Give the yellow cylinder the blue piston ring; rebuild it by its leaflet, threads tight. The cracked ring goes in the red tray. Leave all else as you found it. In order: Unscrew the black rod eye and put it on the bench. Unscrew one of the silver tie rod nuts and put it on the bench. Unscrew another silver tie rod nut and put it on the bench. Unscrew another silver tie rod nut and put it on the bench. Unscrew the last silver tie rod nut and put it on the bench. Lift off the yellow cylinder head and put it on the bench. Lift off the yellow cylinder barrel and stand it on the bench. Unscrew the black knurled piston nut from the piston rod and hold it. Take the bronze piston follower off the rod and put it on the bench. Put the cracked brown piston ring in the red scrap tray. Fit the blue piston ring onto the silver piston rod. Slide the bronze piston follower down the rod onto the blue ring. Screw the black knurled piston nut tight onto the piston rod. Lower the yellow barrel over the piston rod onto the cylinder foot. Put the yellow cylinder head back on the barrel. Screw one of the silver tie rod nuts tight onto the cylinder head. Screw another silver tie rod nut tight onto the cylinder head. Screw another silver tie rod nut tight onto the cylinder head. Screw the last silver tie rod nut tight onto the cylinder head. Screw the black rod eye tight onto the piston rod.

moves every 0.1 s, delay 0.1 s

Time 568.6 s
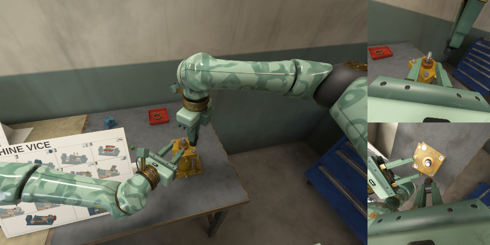C544 R507593332500600499542501591014e576541316 L496610330554519582584500445036e403564278 E487544

R484497516501463501500
R489504510501472501500
R494510505501483500500
R498512501500492500500
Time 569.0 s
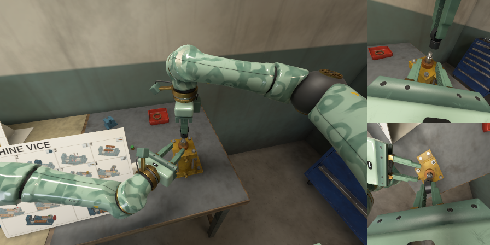C544 R501594337500600500502500600014e570545317 L496610330554519582584500445036e403564278 E487544

R500507500
hold
hold
hold
hold
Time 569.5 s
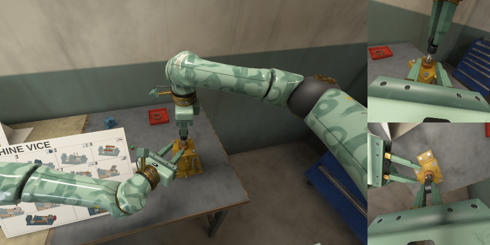C544 R501596338500600500497500600014e570548317 L496610330554519582584500445036e403564278 E487544

R500500500501490500500
R500500501501479500500
R499500500501474500500
R499500500501474500500e496518497
